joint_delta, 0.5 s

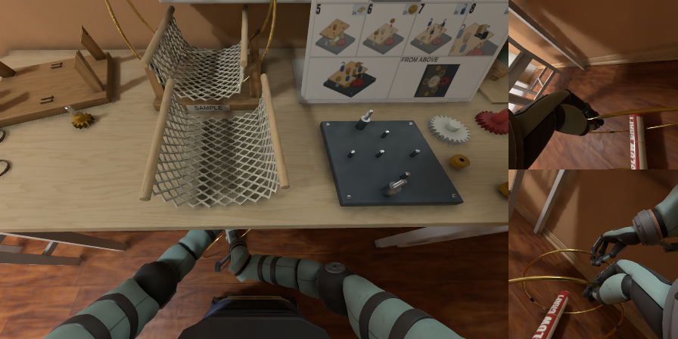R joints 57 1 -87 48 -23 -55 135, 467 107 293, 21 23 -95, 95 18 25, 0, tips 11 48 99, 17 35 102, 3 38 105. L joints 51 4 -25 52 10 -92 133, 559 135 306, -7 -12 -99, -43 -89 14, 0, tips 9 -42 102, 18 -40 104, 3 -44 106. Torso joints 26. Base. Head 0 32. Camera 325 1 1064, 49 0 -87, 0 -100 0

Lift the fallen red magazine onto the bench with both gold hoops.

R500500500501501500499500t505512493i499491495m502493496 L500500500500500499500500t499490495i499506497m501507496 B479500501 E501500
